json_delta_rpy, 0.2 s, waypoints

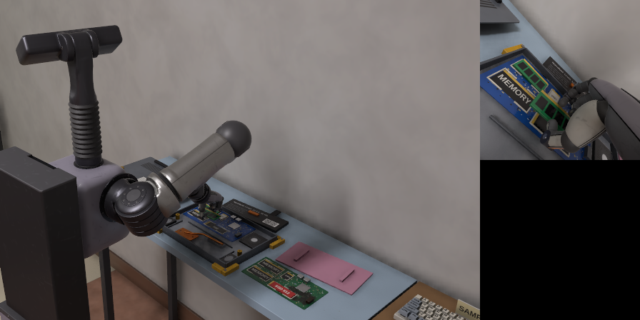R 489 9 48, 10 9 -99, 99 -8 10, 15, tips 14 20 91, 14 58 92, 5 37 54, -8 36 48. Base. Camera -699 -1060 991, 70 57 -43, 64 -77 3

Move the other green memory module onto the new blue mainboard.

{"arm": {"position": {"x": 15.0, "y": 51.6, "z": -6.4}, "rotation": {"roll": -0.2, "pitch": -1.3, "yaw": 0.1}, "grip": 0.00, "thumb": {"thumb_x": -0.4, "thumb_y": 3.8, "thumb_z": -2.0}, "index": {"index_x": 0.8, "index_y": -5.7, "index_z": -2.2}, "middle": {"middle_x": 0.0, "middle_y": 0.0, "middle_z": -0.1}, "ring": {"ring_x": 0.0, "ring_y": -0.4, "ring_z": 0.3}}}
